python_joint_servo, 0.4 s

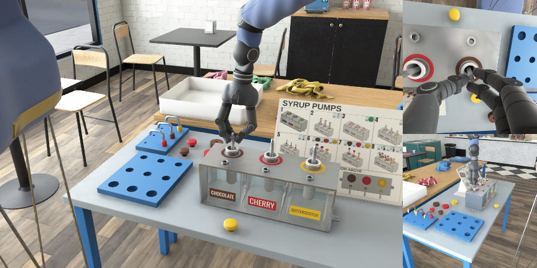R joints 92 71 -121 113 -63 -3 48, 551 -485 207, -8 10 -99, 14 99 8, 1, tips 0 -14 177, 15 15 179, -15 4 175. Torso joints 926. Base. Camera -485 -648 727, 87 23 -44, 24 -97 -2
arm.servo_j([1.613, 1.241, -2.109, 1.975, -1.103, -0.058, 0.830])
arm.gripper.move(0.001)
arm.move_thumb(0.000, -0.014, 0.177)
arm.move_index(0.015, 0.015, 0.179)
arm.move_middle(-0.015, 0.004, 0.175)
torso.move(0.926)
base.move(0.000, 0.000, 0.000)

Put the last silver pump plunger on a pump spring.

arm.servo_j([1.655, 1.247, -2.124, 1.994, -1.123, -0.045, 0.843])
arm.gripper.move(0.039)
arm.move_thumb(0.000, -0.034, 0.176)
arm.move_index(0.015, 0.035, 0.178)
arm.move_middle(-0.015, 0.031, 0.177)
